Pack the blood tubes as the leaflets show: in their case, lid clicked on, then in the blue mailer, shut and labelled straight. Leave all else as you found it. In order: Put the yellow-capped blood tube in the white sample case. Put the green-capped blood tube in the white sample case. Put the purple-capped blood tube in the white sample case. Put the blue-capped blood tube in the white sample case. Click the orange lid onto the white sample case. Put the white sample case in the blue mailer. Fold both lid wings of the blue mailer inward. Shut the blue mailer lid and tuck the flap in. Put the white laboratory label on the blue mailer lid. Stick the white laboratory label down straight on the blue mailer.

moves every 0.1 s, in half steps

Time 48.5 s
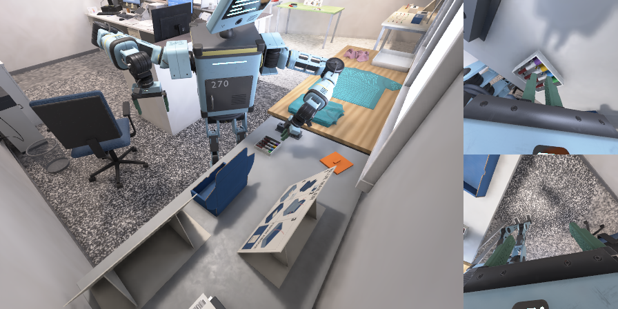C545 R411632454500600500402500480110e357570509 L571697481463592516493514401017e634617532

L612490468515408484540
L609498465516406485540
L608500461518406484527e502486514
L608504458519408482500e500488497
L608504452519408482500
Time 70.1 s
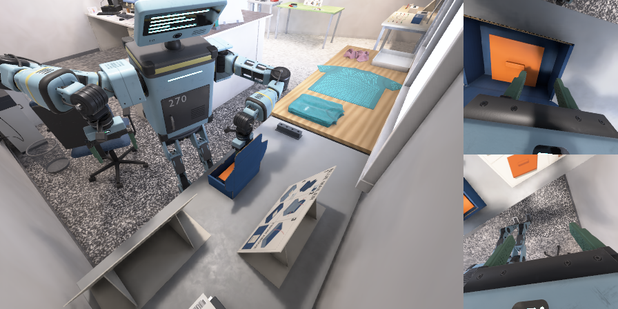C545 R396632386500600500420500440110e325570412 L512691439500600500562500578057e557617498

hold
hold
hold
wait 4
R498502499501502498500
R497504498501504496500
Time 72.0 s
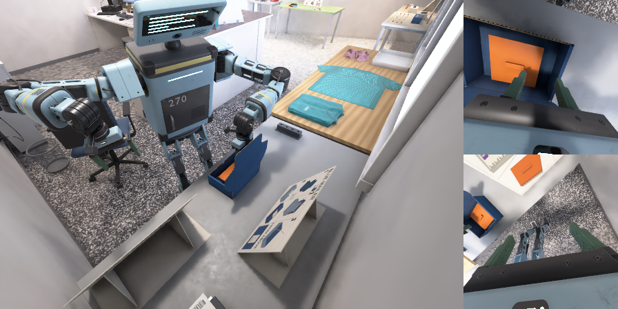C545 R398641385519598504411519458110e317589411 L512691439500600501562500578057e557617498

R529522502504508486500e501558484
R536526507506506487500e506558480
R542522508506506487500e513556477
R550520511508504488500
R558518514508502488500
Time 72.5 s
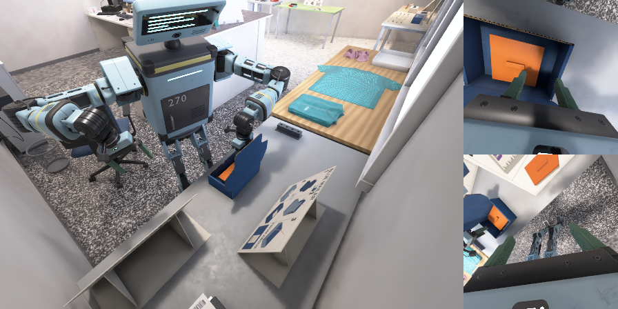C545 R410647387532594509412533465110e319605406 L512691439500600500562500578057e557616498

R563518517507500490500e536546464 L500502500
R566512519504498491500e541538462
R570506521503494492500e548530460
R569504526501494496500e554522457
R570504529498492496500e556514458
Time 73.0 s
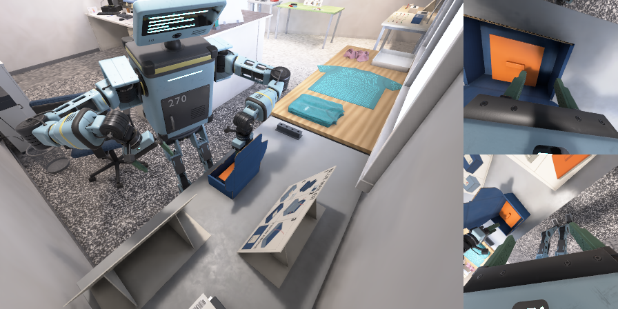C545 R428650392538592513416540463110e331615394 L512691439500600501562500578057e557617498

R567502529497490498500e562506459
R564496530496490499500e563494462
R560498529492492502500e566484464
R555498529489492502500e567478467
R551496528488490504500e565470471
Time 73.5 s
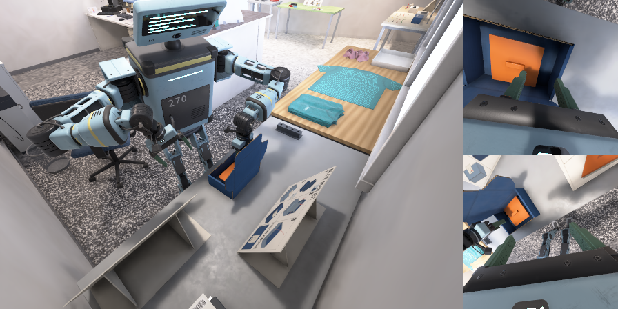C545 R444650399536593510419537454110e349613384 L512691438500600501562500578057e557617498

R543496526487492506500e561464476
R536496521485492505500e560458482
R531498518484492506500e555454486
R527498513483494508500e554452490
R522498507481496507500e548450496
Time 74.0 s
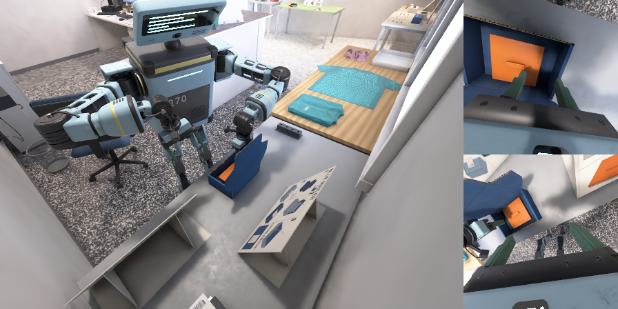C545 R454649405529596497421522443110e366601379 L512691438500600500562500578057e557616498

R517500504483498508500e544450498
R513498502484498506500e539452502
R510496499482498505500e533454505
R508496495482498505500e529456507
R504498493485500505500e526460508
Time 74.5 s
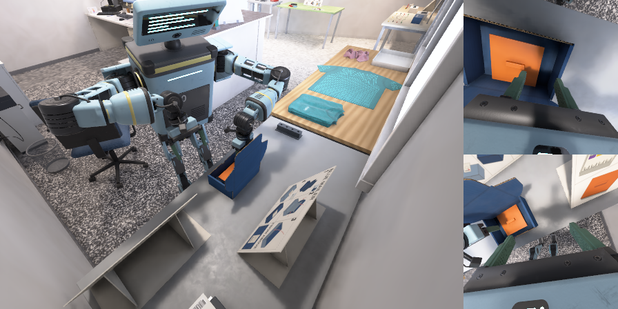C545 R457649404523596482421508440110e376588379 L512691438500600500562500578057e557616498

R503498492488500504500e521464509
R502498494488500504500e517472506
R502494494489500502500
R501500496493500503500e511482505
R501498496e506484506
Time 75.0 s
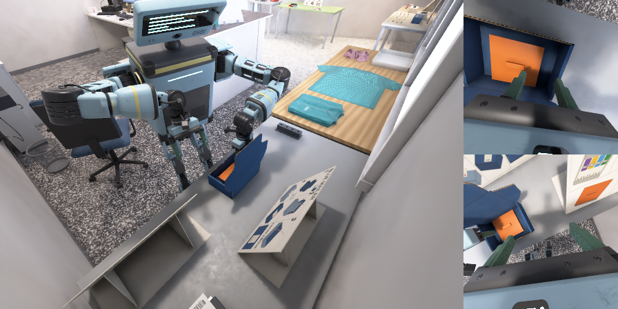C545 R457648403520594473420500440110e381580381 L512691439500600501562500578057e557617498

R501498498497500501500
hold
hold
hold
L499474509490500493500
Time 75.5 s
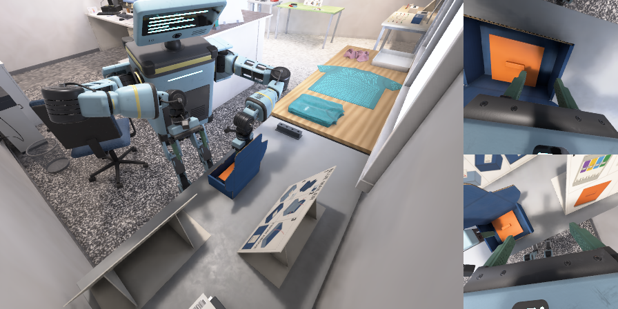C545 R458648402520594472420499440110e382579382 L512691439501600500562500578057e557617498

L497450519484500487500e515464521
L496440524481500485500e514458523
R500500500 L496446521483500486500
L497468512488500492500
hold
